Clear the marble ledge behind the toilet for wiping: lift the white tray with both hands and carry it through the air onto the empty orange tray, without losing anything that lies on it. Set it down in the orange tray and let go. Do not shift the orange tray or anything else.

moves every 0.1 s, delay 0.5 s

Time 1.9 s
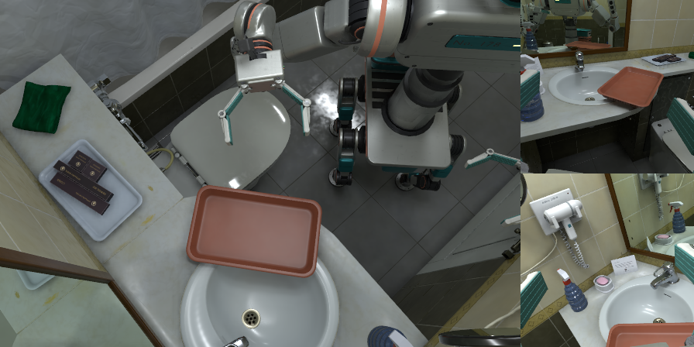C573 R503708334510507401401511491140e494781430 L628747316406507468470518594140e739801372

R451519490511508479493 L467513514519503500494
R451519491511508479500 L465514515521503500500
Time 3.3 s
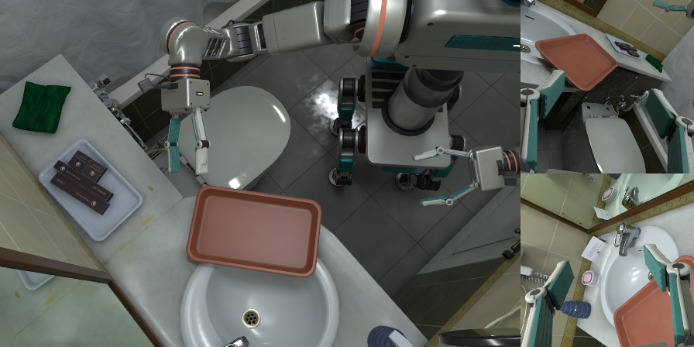C573 R457727326501539408434569529083e484767431 L596760329403521488480456587095e708806370

R478511504505508491500 Le512490478
L492503503505501500500e527485468
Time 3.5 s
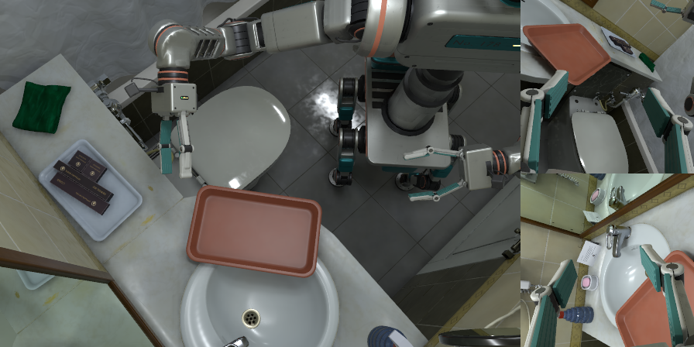C573 R450731326499544410444574537075e483764431 L591762332403522492481446582089e703806371

Le534481464
Le536477463
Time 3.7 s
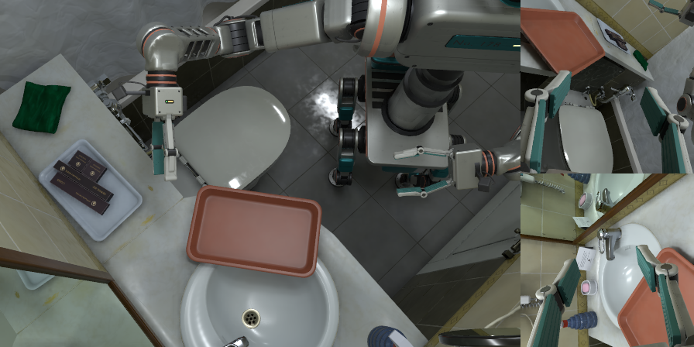C573 R444734327498549413455578544071e482761431 L585764334403523496482437576086e699806373

Le535473463
R499501500500500499492 L499501501501500500493e532471463
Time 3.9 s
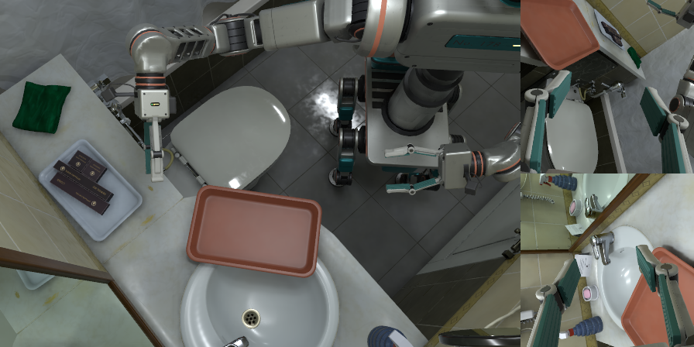C573 R438737328497552415465579550071e481759430 L581765336403523500484430570086e699805370

R490506502502504494500 L491504504506501501500e518476471
R478513505505508489484 L481508509512502501487e498487484
